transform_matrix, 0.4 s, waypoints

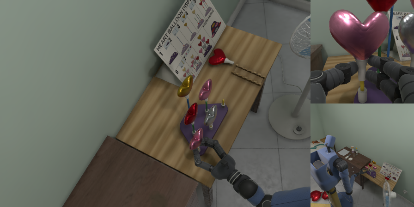R 731 -144 95, 97 -22 -3, -22 -97 -7, 13, tips 0 -18 176, 15 18 178, -15 16 177. Base. Camera 434 237 1526, 35 -29 -89, -83 -54 -16
matrix: 0.012 -0.224 0.974 0.731 -0.078 -0.972 -0.223 -0.144 0.997 -0.074 -0.029 0.095; gripper: 0.013; thumb: 0.000 -0.018 0.176; index: 0.015 0.018 0.178; middle: -0.015 0.016 0.177
base: 0.000 0.000 0.000

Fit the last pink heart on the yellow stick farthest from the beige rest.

matrix: 0.012 -0.224 0.974 0.730 -0.078 -0.972 -0.223 -0.144 0.997 -0.074 -0.029 0.095; gripper: 0.021; thumb: 0.000 -0.023 0.176; index: 0.015 0.023 0.178; middle: -0.015 0.021 0.177
